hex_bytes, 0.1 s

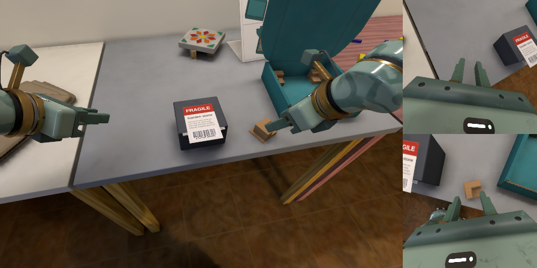R 184 332 295, -29 87 40, 80 -1 60, 44. L -226 294 279, 30 71 64, 91 -1 -42, 24. Base. Head 0 52. Camera 409, 0 79 61, 100 0 0

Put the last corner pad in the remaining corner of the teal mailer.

7E17F7877800800800988800800800800800800C70800800800800800
